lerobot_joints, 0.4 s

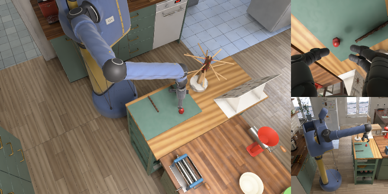R joints 105 27 -121 96 -57 5 42, 849 -108 1030, 14 8 -99, -44 90 1, 56, tips 0 -40 164, 15 38 166, -15 38 166. Torso joints 840. Base. Camera 1076 -909 2419, -28 42 -86, 80 60 3
{"j1.pos": 104.9, "j2.pos": 26.8, "j3.pos": -121.1, "j4.pos": 95.8, "j5.pos": -57.2, "j6.pos": 4.6, "j7.pos": 42.4, "grip.pos": 37, "thumb_x.pos": 0.0, "thumb_y.pos": -39.9, "thumb_z.pos": 164.1, "index_x.pos": 15.2, "index_y.pos": 38.4, "index_z.pos": 166.1, "middle_x.pos": -15.2, "middle_y.pos": 38.5, "middle_z.pos": 166.0, "t1.pos": 839.8, "forward.pos": 0.0, "left.pos": 0.0, "turn_left.pos": 0.0}

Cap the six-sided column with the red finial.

{"j1.pos": 100.7, "j2.pos": 26.0, "j3.pos": -122.0, "j4.pos": 91.9, "j5.pos": -54.9, "j6.pos": 2.2, "j7.pos": 39.7, "grip.pos": 37, "thumb_x.pos": 0.0, "thumb_y.pos": -39.7, "thumb_z.pos": 164.0, "index_x.pos": 15.2, "index_y.pos": 38.9, "index_z.pos": 166.2, "middle_x.pos": -15.2, "middle_y.pos": 38.9, "middle_z.pos": 166.1, "t1.pos": 839.9, "forward.pos": 0.0, "left.pos": 0.0, "turn_left.pos": 0.0}
